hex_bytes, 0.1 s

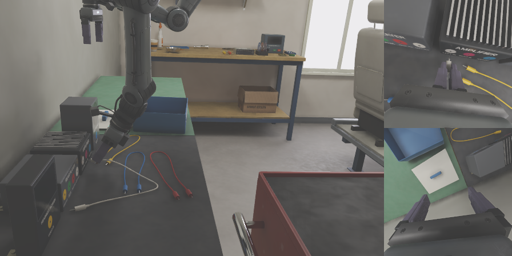R -394 136 1404, 0 100 0, -20 0 -98, 94. L -280 458 981, -54 84 -5, -8 1 100, 11. Base. Camera 511, 1 33 94, 100 -4 0

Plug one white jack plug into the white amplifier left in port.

80080080080080080000081780180F800800800FEB800800800
